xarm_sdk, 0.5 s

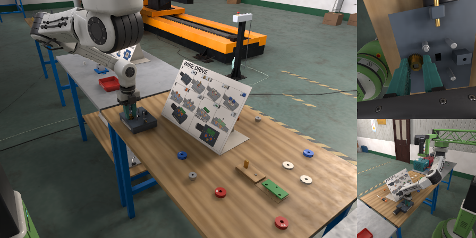R 482 362 61, 0 0 -100, 100 3 0, 25. Base. Camera 94 -662 695, 46 72 -52, 84 -54 0
arm.set_servo_cartesian([482.1, 361.6, 61.4, -179.8, -0.1, 91.5])
arm.set_gripper_position(224)
base.move(0.0, 0.0, 0.0)

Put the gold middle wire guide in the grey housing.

arm.set_servo_cartesian([481.2, 340.8, 90.6, -179.8, -0.1, 91.4])
arm.set_gripper_position(219)
